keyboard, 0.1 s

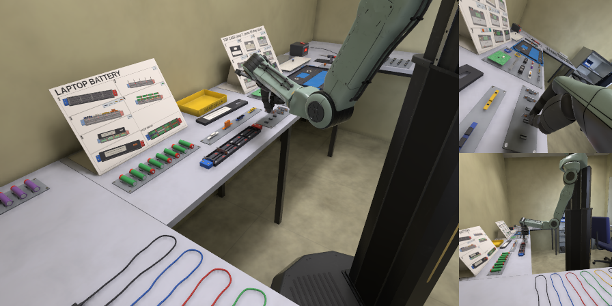R 164 513 1156, 1 99 13, 74 -9 67, 0, tips 19 48 148, 22 62 150, 8 52 83, -13 49 74. Base. Camera 1334, -1 54 84, 100 2 0

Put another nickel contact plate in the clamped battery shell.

> a14 s20 i1 middle 0 0 -2 ring 0 1 -2
